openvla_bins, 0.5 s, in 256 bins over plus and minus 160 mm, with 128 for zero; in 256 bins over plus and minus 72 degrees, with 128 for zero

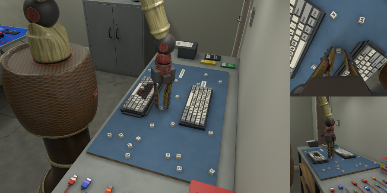R 72 29 1030, 0 82 57, -96 15 -23, 28. Base. Camera 657, 0 -82 -57

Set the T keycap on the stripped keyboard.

128 132 131 128 128 128 19 128 128 128
